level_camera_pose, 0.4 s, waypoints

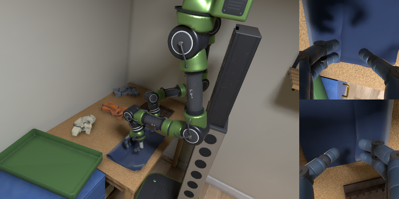R 106 851 1016, -18 98 11, -85 -21 48, 30, tips 0 -24 145, 12 23 146, -12 24 146. L 8 850 833, -18 98 10, 85 21 -49, 30, tips 0 24 145, 12 -23 146, -12 -24 146. Base. Camera 939, 7 52 85, 99 -13 0
R526713504482598511415479548030t500500500i500500500m500500500 L502713458482598510585521451030t500500500i500500500m500500500 B500500500

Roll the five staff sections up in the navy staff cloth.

R535716499482598510415480548020t500507499i500495499m500494499 L510716454482598510585521451014t500489497i500509498m500509498
